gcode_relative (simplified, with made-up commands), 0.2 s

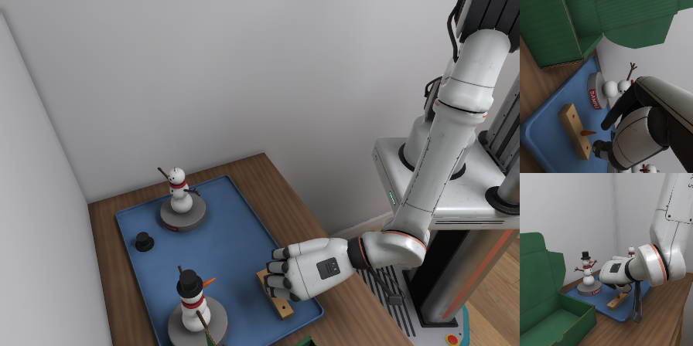R 483 290 75, 50 -46 -73, 80 56 19, 10, tips 22 44 176, 22 89 178, 9 62 106, -14 57 93, -30 56 84. Base. Camera 544 743 814, -2 -74 -67, -100 2 1

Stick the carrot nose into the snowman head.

G91 G1 X-10.9 Y11.9 Z-6.3 A-4.5 B1.2 C6.1 S9.9
